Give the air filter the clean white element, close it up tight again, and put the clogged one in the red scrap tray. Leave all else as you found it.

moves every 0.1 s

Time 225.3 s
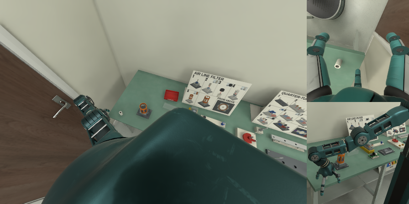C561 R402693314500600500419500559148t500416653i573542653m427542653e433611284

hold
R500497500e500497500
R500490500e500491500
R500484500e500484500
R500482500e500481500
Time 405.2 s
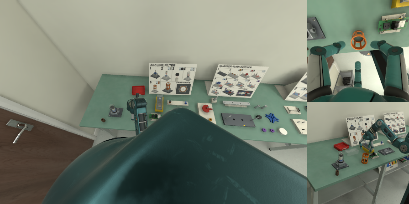C561 R464684325500600500575500434073t500455652i539522652m461523653e484647251

R501523500
hold
hold
hold
hold
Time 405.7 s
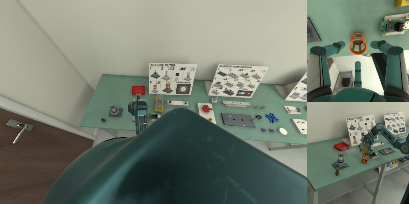C561 R465690325500600500575500434073t500455652i539522652m461523653e485647249

R500507500
R500515499
R500521499
R500521500
R500514500
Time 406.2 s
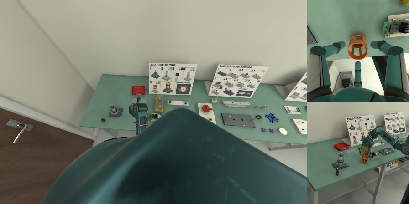C561 R465697325500600500575499434073t500455652i539522652m461523653e485647248

hold
hold
hold
Rt500504500i496498500m505497499
hold
Rt500504500i496498500m505497500
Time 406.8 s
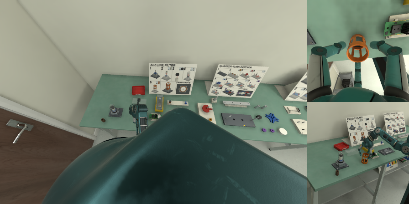C561 R465699325500600500575500434067t500458652i537521652m464521652e485647248

Rt500504500i496498500m504498500
Rt500504500i496498500m504498500
Rt500504500i496498500m504498500
Rt500504500i496498500m504498500
Rt500504500i496498500m504498500
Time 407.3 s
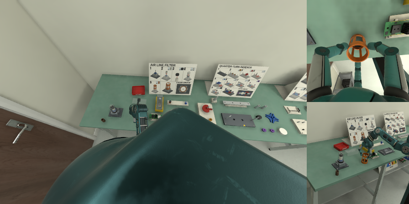C561 R465699324500600500575500434056t500463652i532518653m469518652e485647248

Rt500502500i497498499m503498499
Rt500508498i489494496m511494496
Rt500514496i481489493m519489493
Rt500517495i479488492m521488492
R500496500
R500488500
